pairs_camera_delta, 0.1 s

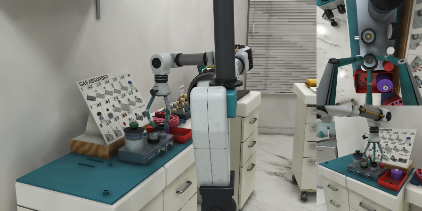R 16 92 1908, 1 97 24, -53 -20 82, 49, tips 0 -29 199, 27 16 199, -27 16 199. Base. Camera 665, -1 -97 -24

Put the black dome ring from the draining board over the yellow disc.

position x=+0 y=+6 z=+2 grip=-15 thumb thumb_x=+0 thumb_y=+20 thumb_z=-5 index index_x=-29 index_y=-15 index_z=-10 middle middle_x=+29 middle_y=-15 middle_z=-10 | base forward=+0 left=+0 turn_left=+0.0
